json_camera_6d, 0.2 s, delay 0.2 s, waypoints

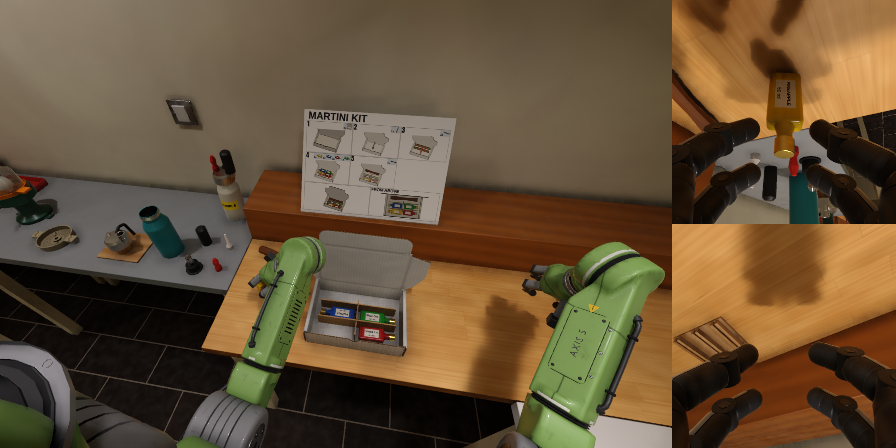R 476 151 647, 28 31 91, -79 -46 40, 34, tips 18 -25 147, 18 25 146, -18 25 146, -18 -25 146. L -189 147 791, -48 32 81, -57 59 -57, 34, tips 18 25 147, 18 -25 147, -18 -25 147, -18 25 147. Base. Camera 1631, 0 -69 -72
{"right": {"position": [0.476, 0.151, 0.647], "rotation": [-0.546, 0.831, -0.112, -0.788, -0.463, 0.405], "gripper": 0.034, "thumb": [0.018, -0.025, 0.147], "index": [0.018, 0.025, 0.146], "middle": [-0.018, 0.025, 0.146], "ring": [-0.018, -0.025, 0.146]}, "left": {"position": [-0.189, 0.147, 0.791], "rotation": [0.665, 0.740, 0.102, -0.569, 0.590, -0.572], "gripper": 0.034, "thumb": [0.018, 0.025, 0.147], "index": [0.018, -0.025, 0.147], "middle": [-0.018, -0.025, 0.147], "ring": [-0.018, 0.025, 0.147]}, "base": [0.000, 0.000, 0.000]}

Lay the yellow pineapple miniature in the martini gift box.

{"right": {"position": [0.477, 0.151, 0.647], "rotation": [-0.546, 0.830, -0.112, -0.788, -0.463, 0.405], "gripper": 0.034, "thumb": [0.018, -0.024, 0.147], "index": [0.018, 0.025, 0.146], "middle": [-0.018, 0.025, 0.146], "ring": [-0.018, -0.025, 0.146]}, "left": {"position": [-0.197, 0.163, 0.815], "rotation": [0.665, 0.739, 0.104, -0.568, 0.592, -0.572], "gripper": 0.034, "thumb": [0.018, 0.025, 0.147], "index": [0.018, -0.025, 0.147], "middle": [-0.018, -0.026, 0.146], "ring": [-0.018, 0.025, 0.146]}, "base": [0.000, -0.001, -0.001]}
